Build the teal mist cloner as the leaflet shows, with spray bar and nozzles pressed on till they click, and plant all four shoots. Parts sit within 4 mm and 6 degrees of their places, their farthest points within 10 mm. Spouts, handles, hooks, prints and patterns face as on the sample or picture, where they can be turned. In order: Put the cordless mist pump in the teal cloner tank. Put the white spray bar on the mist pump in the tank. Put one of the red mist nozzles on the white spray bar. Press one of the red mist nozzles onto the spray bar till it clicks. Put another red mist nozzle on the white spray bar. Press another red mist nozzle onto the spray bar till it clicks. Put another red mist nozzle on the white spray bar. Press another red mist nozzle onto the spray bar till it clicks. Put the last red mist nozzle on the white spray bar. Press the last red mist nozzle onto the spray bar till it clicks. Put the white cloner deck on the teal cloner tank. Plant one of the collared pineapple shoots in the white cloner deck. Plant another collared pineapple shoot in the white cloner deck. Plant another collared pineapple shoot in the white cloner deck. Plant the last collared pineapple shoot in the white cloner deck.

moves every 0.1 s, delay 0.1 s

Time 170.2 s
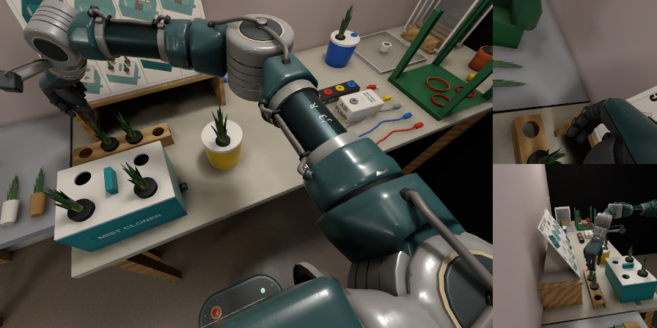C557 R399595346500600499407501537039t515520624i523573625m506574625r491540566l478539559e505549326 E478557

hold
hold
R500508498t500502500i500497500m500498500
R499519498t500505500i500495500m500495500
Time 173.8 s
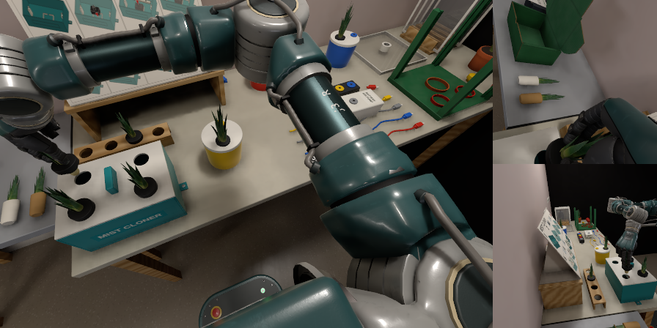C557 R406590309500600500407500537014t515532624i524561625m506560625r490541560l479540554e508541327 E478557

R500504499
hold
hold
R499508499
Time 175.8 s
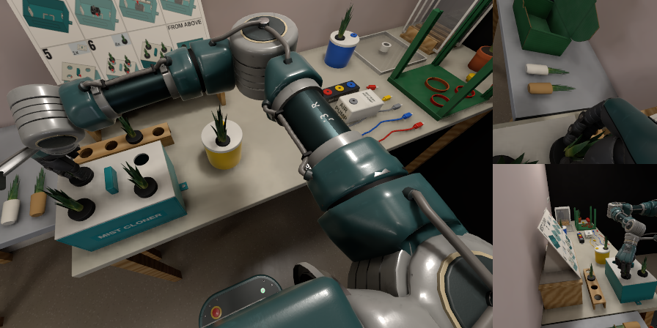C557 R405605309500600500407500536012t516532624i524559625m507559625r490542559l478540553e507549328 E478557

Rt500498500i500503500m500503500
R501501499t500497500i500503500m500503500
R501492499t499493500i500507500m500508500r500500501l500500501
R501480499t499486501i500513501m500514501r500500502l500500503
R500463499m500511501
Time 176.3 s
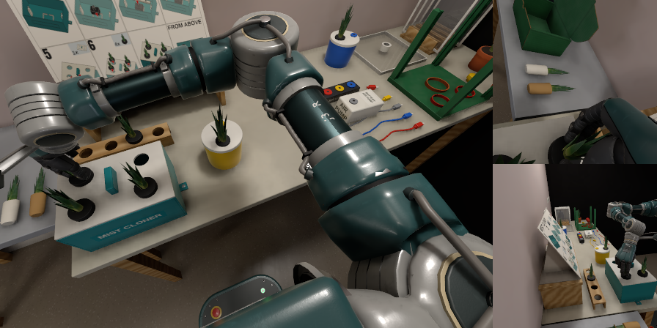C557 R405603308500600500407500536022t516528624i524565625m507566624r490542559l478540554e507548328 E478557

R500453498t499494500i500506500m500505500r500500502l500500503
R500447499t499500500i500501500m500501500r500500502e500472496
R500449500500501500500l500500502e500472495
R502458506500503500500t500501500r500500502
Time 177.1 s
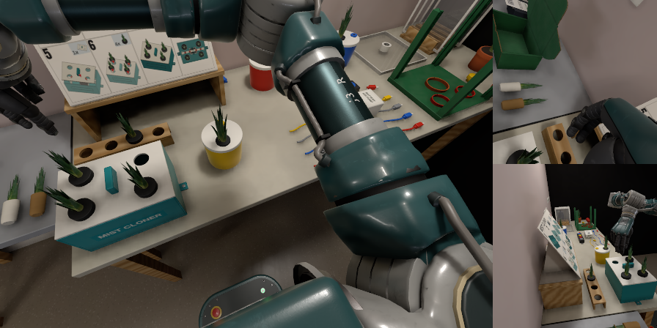C557 R407573318500600500410500544038t515521624i524573625m507574625r490542564l478540558e510533327 E478557

R510525546500508500500r500499501e513514507
R510529544501507500500
R509530542501506500500r500499501
R509530540501506500500
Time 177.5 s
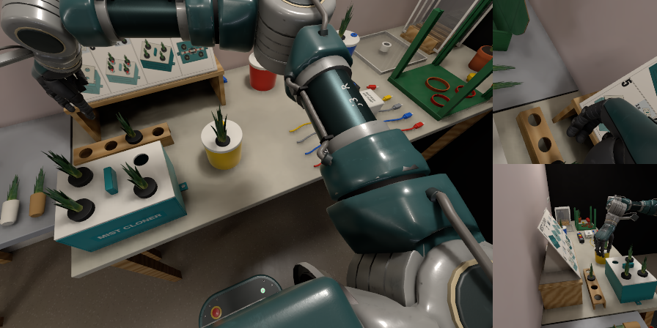C557 R412584338500600500416500554038t515521624i524573625m507574625r490541565l479539559e516538329 E478557

R508528537500505500500
R506521528500504500500
R504514518501503500500
R502506508
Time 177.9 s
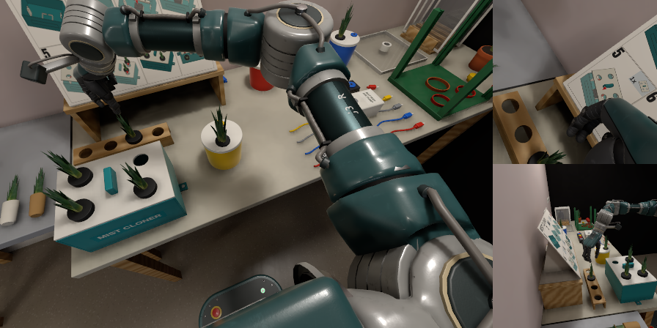C558 R415594352500600499420500560038t515521624i524573625m507574625r490540566l479539559e518546331 E478557

hold
hold
R499500498
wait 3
R499500498
hold
hold
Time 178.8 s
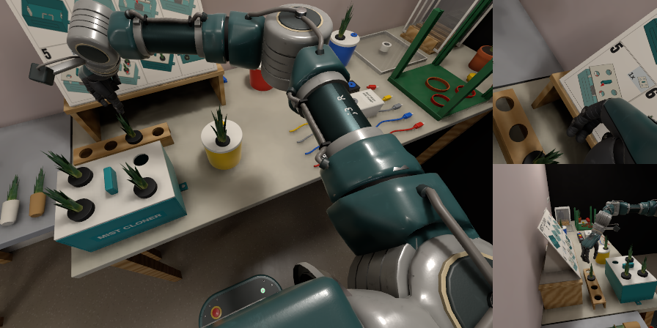C557 R415595354500600500420500560038t515521624i524573625m507574625r490540566l479539559e519547331 E478557

hold
R499508497t500505500i500495500m500496500
R498519497e495507500
R498532498i500495500m500495500e495514500
R499539499t500503500i500497500m500496500e497518500
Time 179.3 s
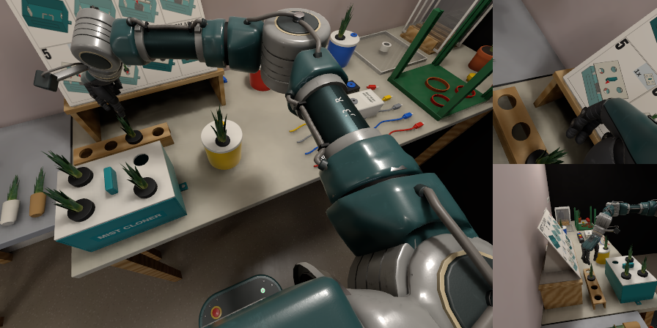C557 R415600353500600500420500560031t515524624i524570625m507571625r490540566l479539559e518549331 E478557

R500541498t500503500m500499500r500500499
R500534499t500505499i499497499m500498499r500500497l500500498
R500526499t500506499i499497500m500498500
R500518499t500504499i500497500r500500497l501500497
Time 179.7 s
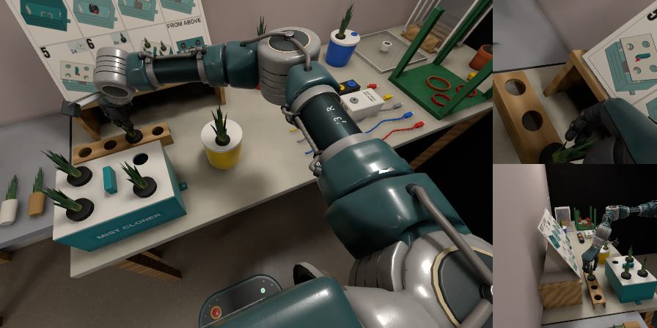C557 R415615353500600500420500560024t515528624i524566625m507568625r490540565l479539559e517556331 E478557

R499509498t500499501i500500501m500500501r500500502l500500502
R499503498t500501501i500495500m500496500
R500501498t500502501i500495500m500495500l500500503
Rt500504500i500495500m500495500
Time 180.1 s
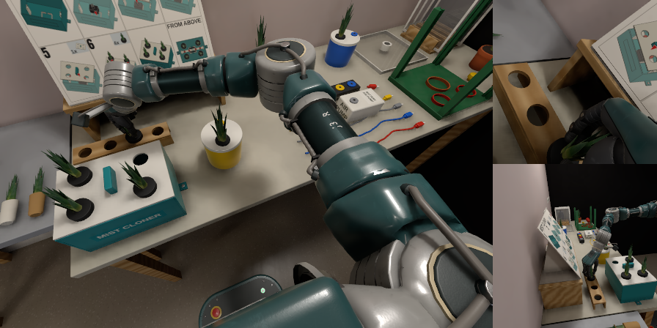C557 R414620353500600500420500560020t515530624i523564626m507566625r490540565l478539559e517559331 E478557

R500500499t500504500i500499500m500495500
Rt500504499i500498499m500499499
Rt500506498i500496499m500498499r500501498l500500497
Rr500500497
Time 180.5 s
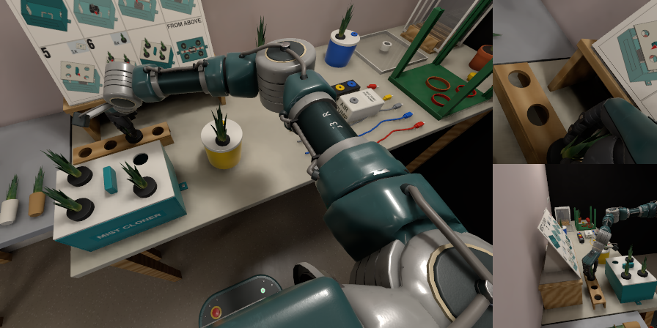C557 R415620353500600500420500560014t515532625i524560626m507562626r490540566l479539560e517559331 E478557

Rt500507498i499495499m499496499l501500497
Rr500500497l501501498
R500495499r500500497l501501498
R500487499
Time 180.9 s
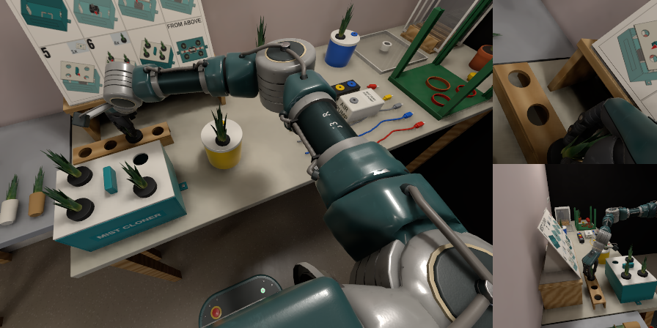C557 R415620353500600500420500560013t515533624i524559626m506561625r490540563l479540556e517559331 E478557

R499479498r500501498l500500498
R499475498
R502470495500500499500e501482501
R506464489e506479502
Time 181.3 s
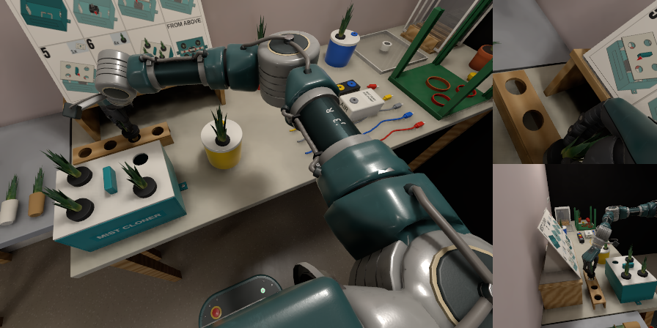C557 R414613353500600500420499560012t515533624i524559626m506561625r490541560l479540554e518556331 E478557

R511462481e512478502
R517464472e518478502
R522467465
R524468461
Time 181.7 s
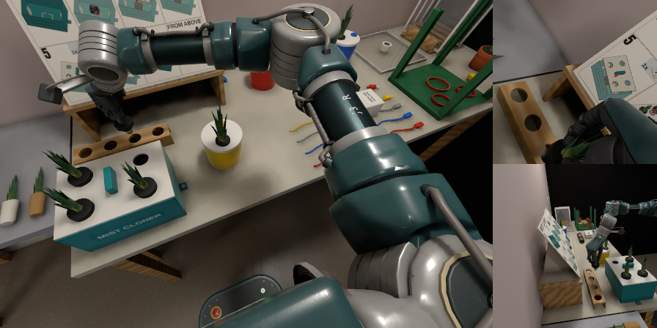C557 R419598346500600500420500560012t515533624i524559626m506561625r490541560l479540554e523546332 E478557

R524475459
R524481459
R522489463e515489500
R518501471
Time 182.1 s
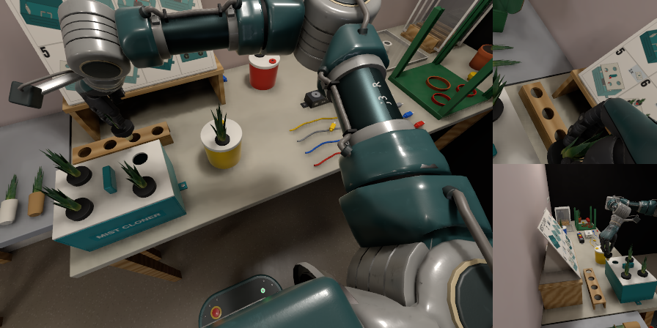C557 R430586329500600501420500560012t515533624i524559626m506561625r490541560l479540554e532539332 E478557

R511511481
R504517490
R500513496
R499507498
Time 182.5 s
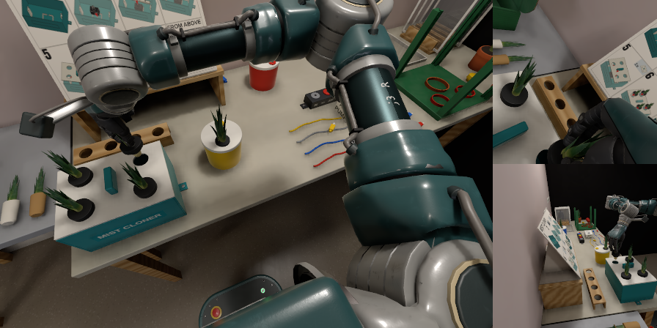C557 R435591321500600500420500560012t515533624i524559626m506561625r490541560l479540554e535540333 E478557

hold
hold
hold
R499507499
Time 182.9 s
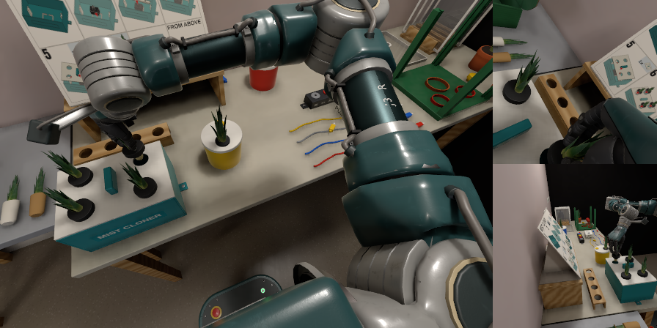C557 R435592321500600500420500560012t515533624i524559626m506561625r490541560l479540554e535541333 E478557

R499515499
R499519499t502506499r499501499
R499517499
R499514499
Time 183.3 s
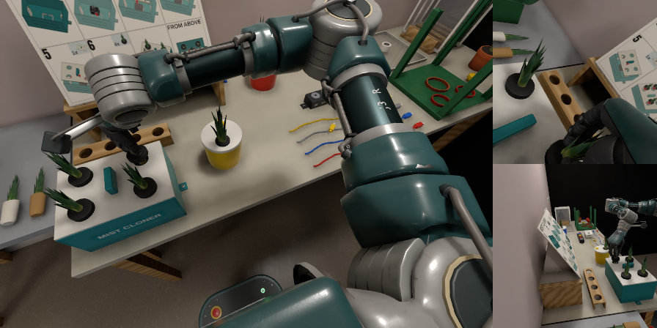C557 R435599321501600500420501560011t515533624i524559626m506561625r490542559l479540554e534544333 E478557

R500513499e499504500
R500512499
R500510498
R500509499
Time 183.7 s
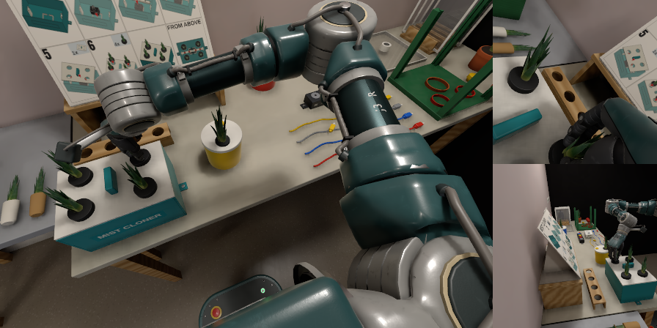C557 R435603321500600500420500560010t516533625i523558625m506560625r490542559l479540554e534547333 E478557

hold
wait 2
Rt499504499i500498499
R501505499500499500500t500501500i500499500m500499500
Rt500499500i500501500m500501500
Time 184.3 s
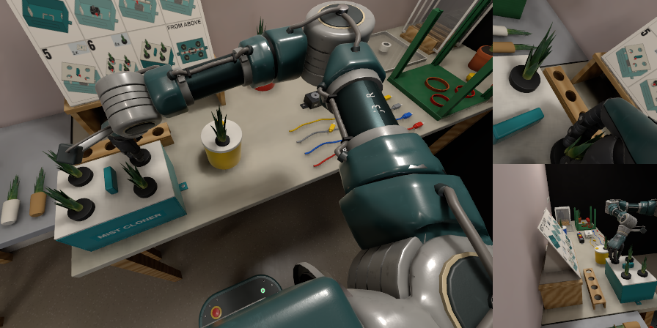C557 R435604321500600500420500560010t516534624i524558625m506560625r490542559l479540554e534547334 E478557

Rt500498500i500501500m500502500
Rt500497500i500502500m500502500
R500502500t499497500i500503500m500503500
R500493499t499493500i500508500m500507500r500500501l500500501
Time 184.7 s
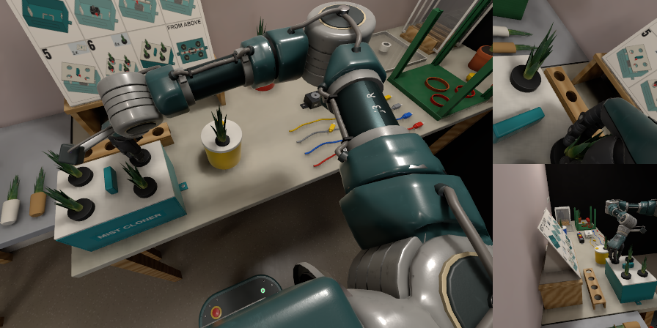C557 R435604321500600500419500559013t517533624i524559625m506562625r490542559l479540554e534548334 E478557

R500480499t498486500i500516500m500514500r500500502l500500502
R500462499m500510500r500501503
R500449498t499494500i500507500m500505500r500501503l500500502
R501444497r500500502e503468495
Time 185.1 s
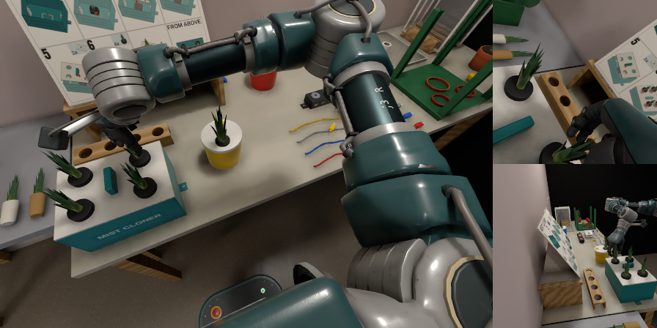C557 R435593321500600500419500559039t515520624i524574625m506574625r490542561l478540555e535543333 E478557

R504445497r500500502l500500502
R515453497
R529463495r500500502l500500502
R543475493r500499501
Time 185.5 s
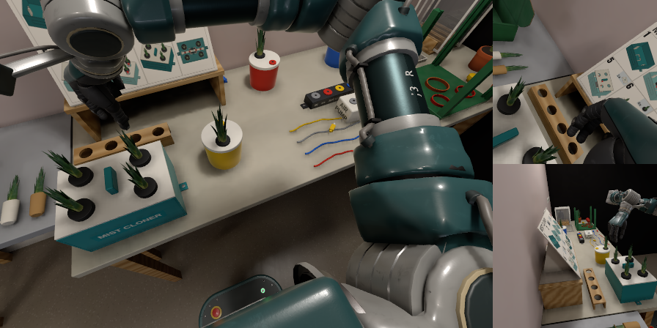C557 R440572321500600500420500559039t515520624i524574625m506574625r490542564l478540558e539531331 E478557

R551486491r500499501l501500501e550497493
R553495491500501499500e551500490
R550500491r500499501l501499501
R538502493
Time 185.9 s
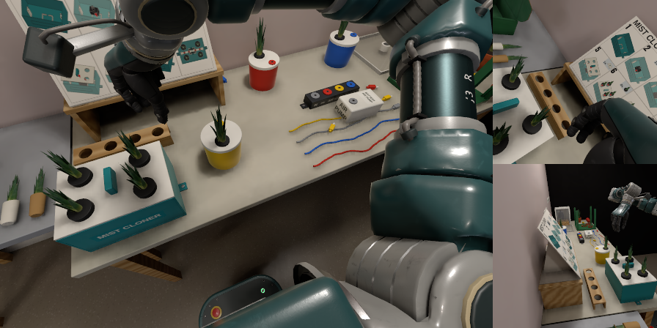C557 R461566318500600500420500560038t515520624i524574625m506574625r490541565l479540559e558529328 E478557

R524503495r500499501
R511502497
hold
R499500499
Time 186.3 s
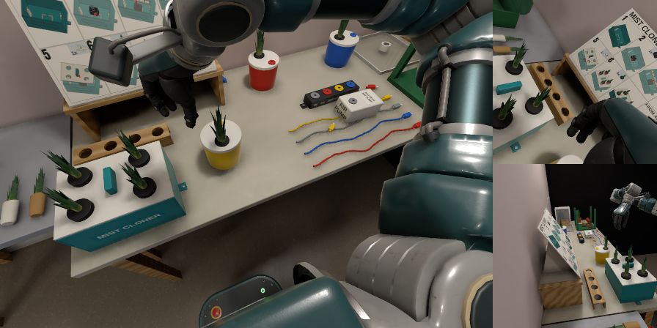C557 R471567316500600500420500560038t515520624i524574625m506574625r490540566l479539560e569532324 E478557

hold
hold
hold
hold
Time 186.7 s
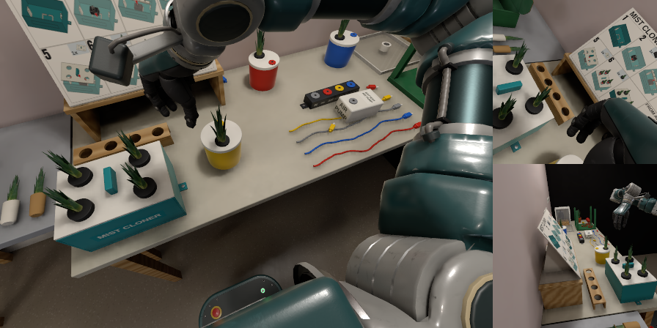C557 R471567316501600500420501560038t515520624i524574625m506574625r490540566l479539560e569532324 E478557

hold
hold
hold
hold
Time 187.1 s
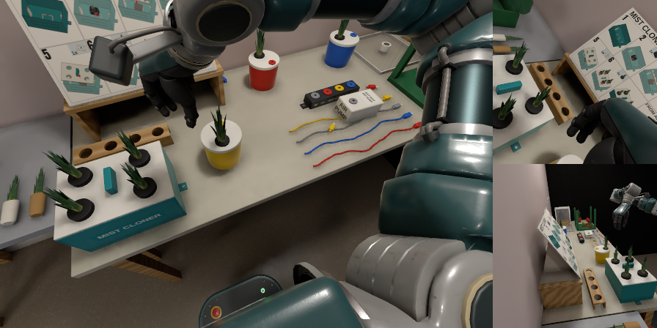C557 R471567316501600500420501560038t515520624i524574625m506574625r490540566l479539560e569532324 E478557

done
